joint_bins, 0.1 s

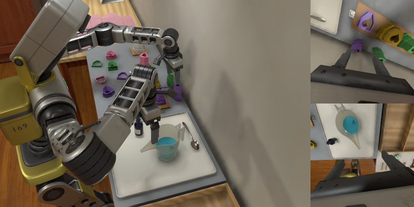R joints -4 123 27 127 -51 86 -135, 295 -276 1122, 0 0 -100, 0 -100 0, 110. L joints 91 6 -84 52 82 -90 45, 591 47 1000, 13 0 -99, 0 100 0, 65. Torso joints 417. Base. Camera 45 -815 1806, 33 63 -70, 89 -46 1

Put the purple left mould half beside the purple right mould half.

128 129 128 128 128 128 128 255 126 125 128 124 126 131 128 151 128 128 128 128
